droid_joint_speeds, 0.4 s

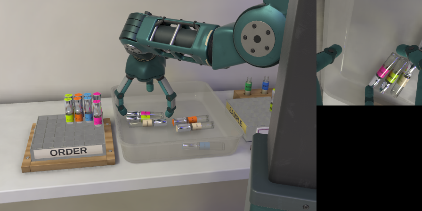R joints -66 14 74 -50 -62 -109, 358 361 32, 25 3 -97, -96 -15 -25, 109, tips 0 -63 152, 54 31 153, -54 31 153. Torso joints 812. Base. Camera -459 135 427, 88 21 -43, 24 -97 1

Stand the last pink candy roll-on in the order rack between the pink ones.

[0.00, 0.01, -0.04, -0.01, 0.02, 0.03, 0.29, 0.000, 0.013, 0.000, -0.004, -0.001, 0.000, 0.007, -0.002, 0.000, 0.000, 0.000, 0.000, 0.000]
